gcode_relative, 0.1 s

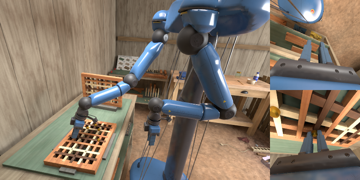R 622 62 884, 35 8 -93, -25 97 -1, 17. L 180 197 942, 1 0 -100, 0 100 0, 24. Base. Camera 361 743 1472, -13 -91 -38, -99 11 6

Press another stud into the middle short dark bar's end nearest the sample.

T1 G91 G1 X0.1 Y0.0 Z3.1 A0.0 B0.0 C0.0 S26.6
